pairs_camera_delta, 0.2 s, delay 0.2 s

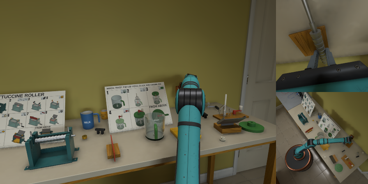R 363 102 1336, -10 85 52, -92 12 -37, 24. Base. Camera 472, -3 -97 -23

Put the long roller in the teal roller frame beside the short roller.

position x=-1 y=-41 z=-8 rotation rx=+6.5 ry=+1.4 rz=-3.4 grip=-24
